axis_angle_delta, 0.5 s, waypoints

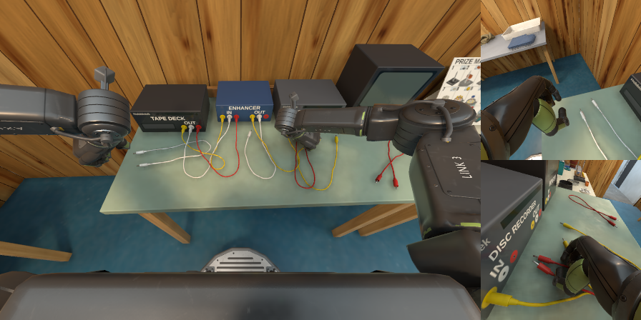R 567 -258 816, 40 -6 -91, -16 -99 0, 6, tips 18 32 106, 18 62 108, 7 44 74, -10 40 66, -21 39 59. L 385 339 979, 39 7 -92, 19 -98 0, 7, tips 17 -31 106, 18 -63 108, 6 -44 74, -10 -40 66, -22 -39 60. Base. Head 0 54. Camera 95 1 1330, 59 0 -81, 0 -100 0

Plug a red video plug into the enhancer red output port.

right position: -0.1 0.0 -0.2; rotation: 0.04 0.98 -0.18 0.1; gripper: 0.0; thumb: 0.0 0.5 0.0; index: 0.1 -0.9 0.0; middle: 0.0 0.0 -0.1; ring: 0.0 0.0 0.0; little: 0.0 0.0 -0.1
left position: 0.0 0.0 0.0; gripper: 0.7; thumb: 0.0 -0.1 0.0; index: 0.0 0.0 -0.1; middle: 0.0 0.0 0.0; ring: 0.0 0.0 0.0; little: 0.0 0.0 0.0
base: 0.0 0.0 0.0
head: -0.1 0.0
